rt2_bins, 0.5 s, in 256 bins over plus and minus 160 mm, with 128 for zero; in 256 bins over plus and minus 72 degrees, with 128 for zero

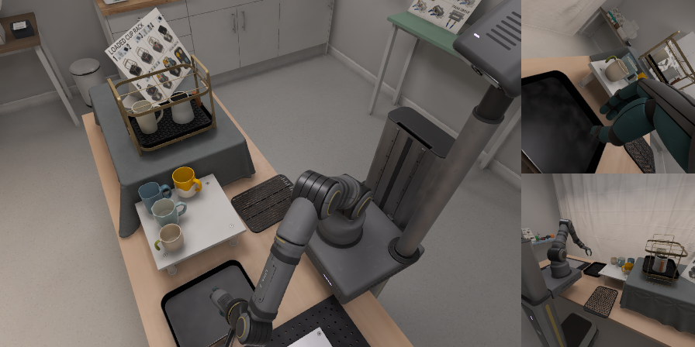R 485 47 192, -2 -23 -97, 22 -95 22, 21, tips 13 22 105, 17 56 106, 3 56 105. Base. Camera 543 400 1095, -31 -60 -74, -88 47 -1

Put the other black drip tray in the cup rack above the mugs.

0 133 148 57 121 121 116 190 128 128 128 128 128 128 128 128 128 128 128 128
